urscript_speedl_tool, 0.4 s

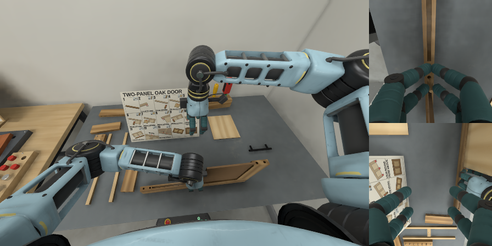R 39 360 285, 0 100 0, 11 0 -99, 56, tips 19 -36 131, 19 36 131, -19 36 131, -19 -36 131. L 44 572 139, 11 99 8, -10 -7 99, 0, tips 19 8 130, 19 -5 130, -19 -9 131, -19 11 131. Base. Camera 667, 0 78 63, 100 0 0

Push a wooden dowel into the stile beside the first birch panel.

speedl(in_tool([0.000, 0.000, 0.000, 0.00, 0.00, 0.00]), a=5) # right
rq_move(128) # right
set_thumb([0.000, 0.000, 0.000]) # right
set_index([0.000, 0.000, 0.000]) # right
set_middle([0.000, 0.000, 0.000]) # right
set_ring([0.000, 0.000, 0.000]) # right
speedl(in_tool([0.001, -0.003, 0.002, 0.00, 0.00, 0.00]), a=5) # left
rq_move(255) # left
set_thumb([0.000, 0.000, 0.000]) # left
set_index([0.000, 0.000, 0.000]) # left
set_middle([0.000, 0.000, 0.000]) # left
set_ring([0.000, 0.000, 0.000]) # left
set_base([0.000, 0.000, 0.000])
